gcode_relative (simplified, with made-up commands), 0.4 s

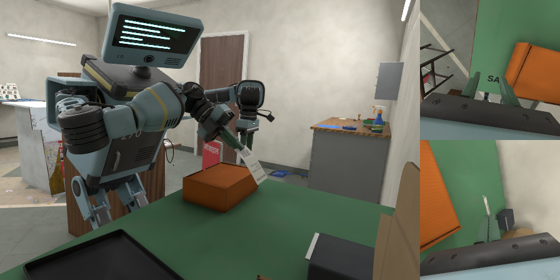R 602 -65 193, 77 13 -63, 63 5 78, 0. L 489 198 121, 0 0 -100, 5 -100 0, 44. Base. Camera 962 -710 358, -57 80 -20, 81 59 4

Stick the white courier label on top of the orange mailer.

T1 G91 G1 X-74.5 Y50.8 Z-7.5 A-0.3 B2.5 C-0.6 S0.0
